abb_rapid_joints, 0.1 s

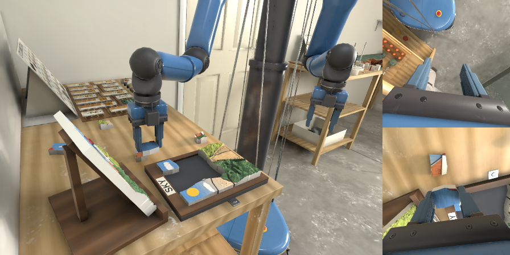R joints -1 24 81 0 -105 -50, 575 -209 73, 0 0 -100, -78 63 0, 48. L joints 8 -34 143 0 -109 -9, 218 236 91, 0 0 -100, 0 100 0, 60. Torso joints 766. Base. Camera 1062 122 416, -83 -35 -44, -41 91 5
T_ROB_R: MoveAbsJ [-0.9,23.6,80.8,-0.3,-104.6,-50.4], vmax, fine, tool0;
T_ROB_R: g_MoveTo 48.4;
T_ROB_L: MoveAbsJ [8.3,-34.1,142.6,0.1,-108.5,-8.6], vmax, fine, tool0;
T_ROB_L: g_MoveTo 59.8;
Set_torso [766.3];
Set_base [0.0,0.0,0.0];

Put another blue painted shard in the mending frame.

T_ROB_R: MoveAbsJ [-7.3,27.0,75.1,0.2,-102.2,-45.8], vmax, fine, tool0;
T_ROB_R: g_MoveTo 38.2;
T_ROB_L: MoveAbsJ [8.4,-34.1,142.5,0.1,-108.5,-8.7], vmax, fine, tool0;
